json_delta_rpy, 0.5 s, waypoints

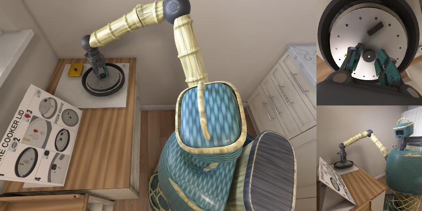R 774 -275 897, -1 -1 -100, -36 -93 1, 44. Base. Camera 117 228 1672, 24 -49 -84, -89 -46 1

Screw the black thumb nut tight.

{"arm": {"position": {"x": -0.3, "y": 0.5, "z": -0.4}, "rotation": {"roll": 0.8, "pitch": 0.1, "yaw": 61.6}}}
